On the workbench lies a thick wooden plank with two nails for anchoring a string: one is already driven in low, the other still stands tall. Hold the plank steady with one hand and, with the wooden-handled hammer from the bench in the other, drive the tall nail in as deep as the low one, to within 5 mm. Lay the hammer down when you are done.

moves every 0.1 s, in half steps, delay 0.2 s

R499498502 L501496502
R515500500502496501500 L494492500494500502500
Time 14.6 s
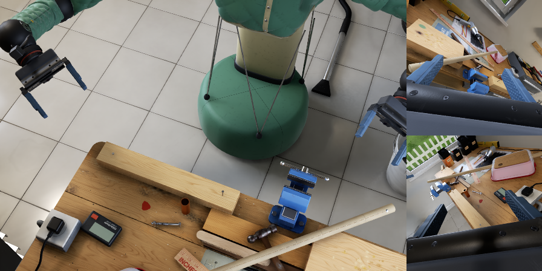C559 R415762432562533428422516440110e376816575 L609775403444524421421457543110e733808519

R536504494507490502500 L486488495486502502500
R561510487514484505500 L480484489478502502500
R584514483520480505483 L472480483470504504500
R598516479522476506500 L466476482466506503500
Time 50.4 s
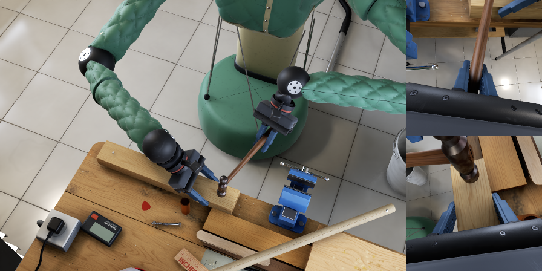C559 R507824397561574474461500408064e414823516 L542821428464581454421500562018e687779449

R502498506 L496444501486500510500
L495462497490500509500
L495466497490500509500
L498476501
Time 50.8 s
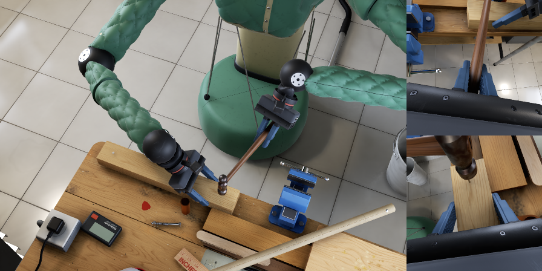C559 R507824397561574474461500408064e414822516 L541807428458574447421500562018e689778450

R499498502 L499488504495500504500
hold
hold
L504510507503500497500e500500500
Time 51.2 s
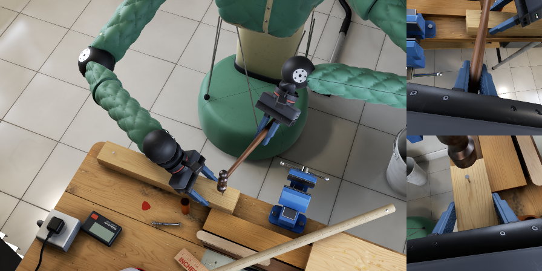C559 R507824397561575474461500408064e414822516 L541805428457571445421500562017e689778450

R501500502 L510510512e503494503
L504434505483500513500
L496384499469500523500
L502542508510500493500e488512495
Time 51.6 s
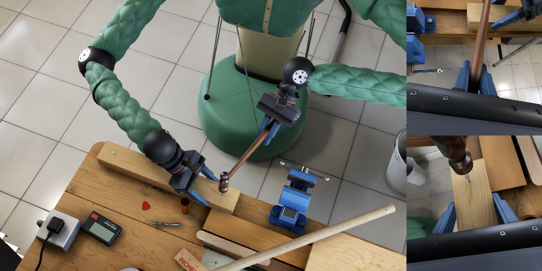C559 R507824397561574474461500408064e414823516 L542801428456569443421500562017e691775451

L511710518553500458500e460550476
R498500499 L507636510534500474500e469536484
L498466499491500507500e501494502
L496416499481500514500
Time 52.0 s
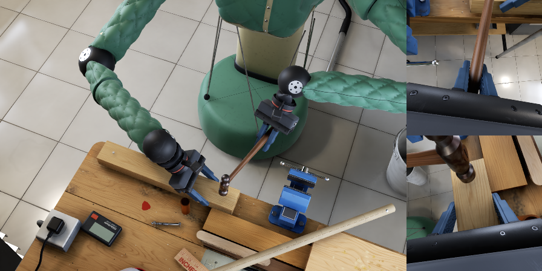C559 R507824397561575474461500408064e414823516 L543821430465582455421500562018e688779449

L496432499482500511500
R501500504 L492392494472500520500
L493372496468502526500e521478515
R501500502 L502538508509500493500e495508497
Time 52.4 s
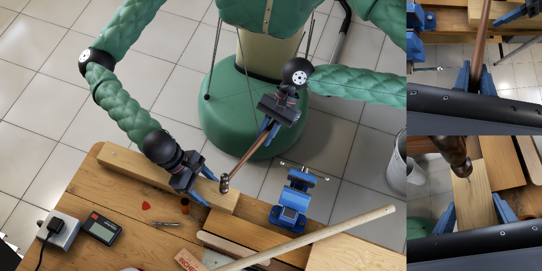C559 R507824397561575474461500408064e414823515 L542806429458573446421501561018e689777450

L512712520553500458500e460550476
L507644510536500473500
R498500501 L498474499495500505500
L496416499481500514500
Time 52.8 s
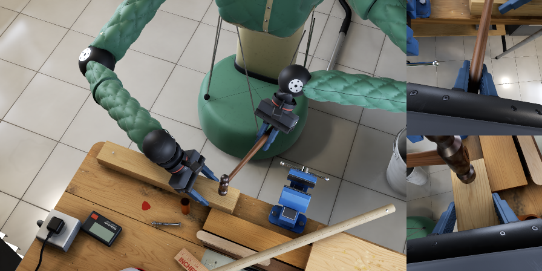C559 R507824397561574474461500408064e414822516 L543821430465582455421500562018e688780449

R502500506 L494430500482500511500
L492394494472500520500e513478509
R501498502 L492372494466500526500e520474513
L505542509510500493500e495512497
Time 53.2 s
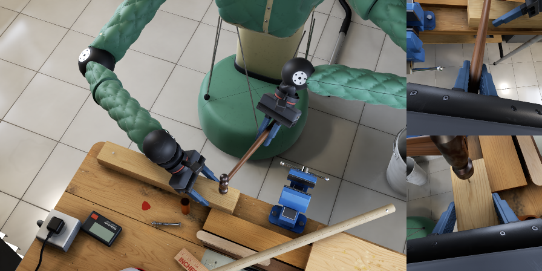C559 R507824397561574474461500408064e414823516 L542806429458573446421500562018e689778450

L514712519553500458500e458556476
R498500499 L505642511536500473500e472538483
L496470499493500506500e501496502
R499498504 L496416499481500514500e510482506
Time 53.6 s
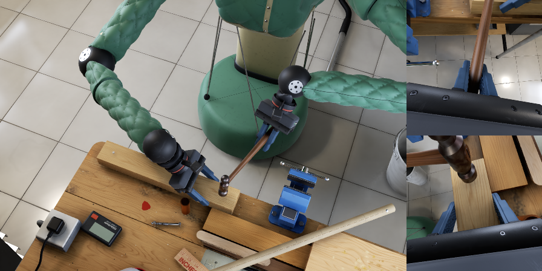C559 R507824397561575474461500408064e414822516 L543821430465582455421500562018e688780449

L496432501483500513500
R499498502 L492394494472500520500
L492372494466500526500e516480512
L502542508509500493500e495510497
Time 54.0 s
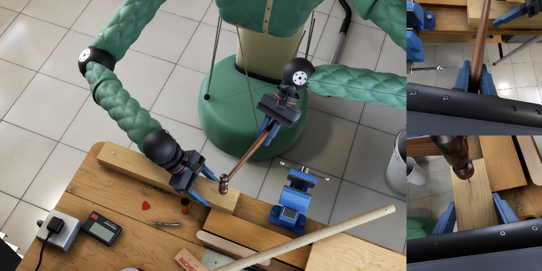C559 R507824397561575474461500408064e414823516 L542806429458573446421500562018e690777450

L514712519553500458500e463548477
L507636510534500474500
R498498501 L496466499493500506500
L494414500483500513500
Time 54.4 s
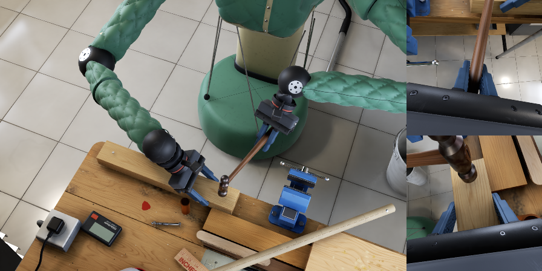C559 R507824397561574474461500408064e414823516 L543822430465582455421500562018e688779449

R502498506 L496432501484500511500
L492394494470500521500e513478509
L492370494466500526500
L504540507510502493500e491514498
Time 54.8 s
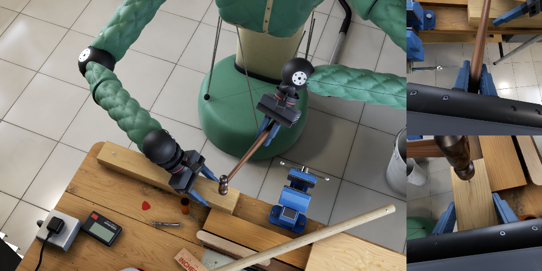C559 R507824397561574474461500408064e414823516 L542806429458573446421500562018e689778450

L513714517553500458500e458552476
L507644510536500473500
R496498501 L496474501493500506500
L496416501481500514500
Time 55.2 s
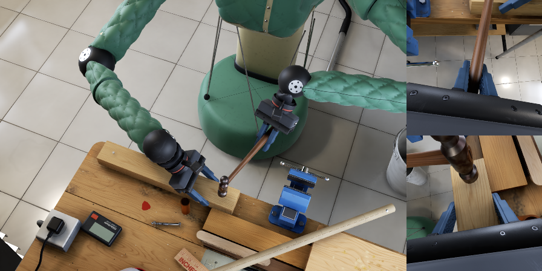C559 R507824397561575474461500408064e414823516 L543822430465582455421500562018e688779449

R500498506 L496432501482500511500
L492396494472500520500e513480509
L492372492466500526500e516474512
L502540508510500493500e493512496
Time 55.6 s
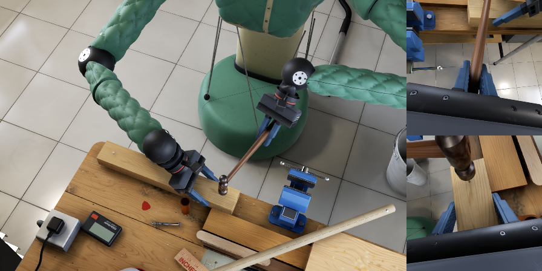C559 R507824397561574474461500408064e414823516 L542806429458573446421501562018e690778450

L512710520553500460500e458550476
L507642510536500473500e470536483
R498498501 L498468499493500504500
R499498504 L496414499481500514500
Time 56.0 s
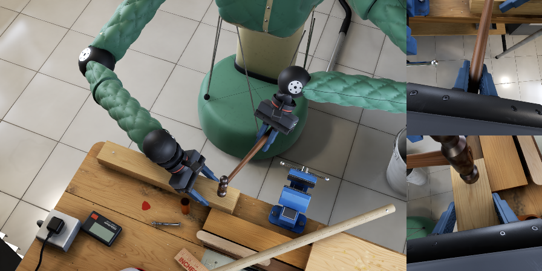C559 R507824397561575474461500408064e414823516 L543822430465582455421500562018e688779449

L496430501483500513500
L492394494473500522500e513480511
L492372494466500526500e520476513
L502538508509500493500e491512496
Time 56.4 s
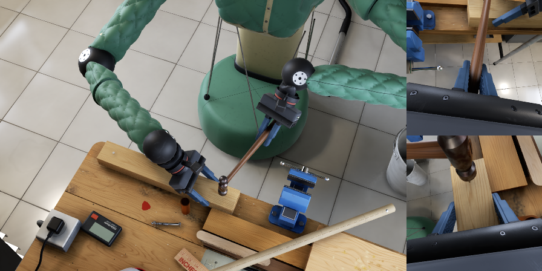C559 R507824397561574474461500408064e414823516 L542807429458573446421500562018e690778450

L512712520553500458500e456554475
L505638511534500472500
R498498501 L498468499493500506500
L496416499481500516500
